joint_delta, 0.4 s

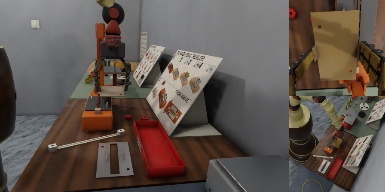R joints 18 22 37 91 0 30 -87, 540 -170 114, -1 0 -100, -93 36 1, 97. Torso joints 259. Base. Camera 242 -908 312, 50 82 -28, 86 -51 5

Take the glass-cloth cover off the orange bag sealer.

R463599456381504558533495 B500500500
